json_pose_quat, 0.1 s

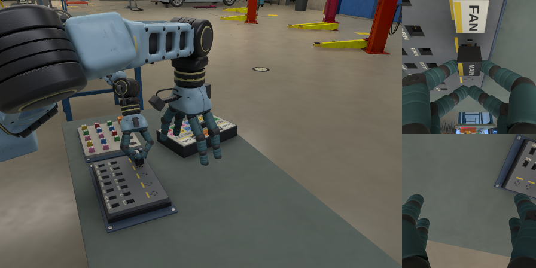R 332 -397 273, 0 0 -100, 0 100 0, 112, tips 19 -66 131, 19 66 131, -19 66 131, -19 -66 131. L 403 -73 68, -14 -43 -89, 95 -30 0, 22, tips 19 19 130, 19 -19 131, -19 -6 126, -19 6 126. Base. Camera -56 -840 599, 61 64 -46, 73 -68 2
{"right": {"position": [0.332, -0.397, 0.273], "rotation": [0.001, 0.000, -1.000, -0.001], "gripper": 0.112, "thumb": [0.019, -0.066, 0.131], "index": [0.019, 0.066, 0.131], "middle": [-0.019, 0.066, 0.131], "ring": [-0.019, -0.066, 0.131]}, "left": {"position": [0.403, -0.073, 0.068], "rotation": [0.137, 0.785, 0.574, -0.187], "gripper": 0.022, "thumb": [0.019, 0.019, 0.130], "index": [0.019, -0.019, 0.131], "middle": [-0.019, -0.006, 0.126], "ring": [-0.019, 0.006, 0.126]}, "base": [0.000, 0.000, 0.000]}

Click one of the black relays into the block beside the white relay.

{"right": {"rotation": [0.001, 0.000, -1.000, 0.000]}, "left": {"position": [0.404, -0.073, 0.068], "gripper": 0.008, "thumb": [0.019, 0.009, 0.127], "index": [0.019, 0.000, 0.124], "middle": [-0.019, -0.003, 0.125], "ring": [-0.019, 0.003, 0.125]}}
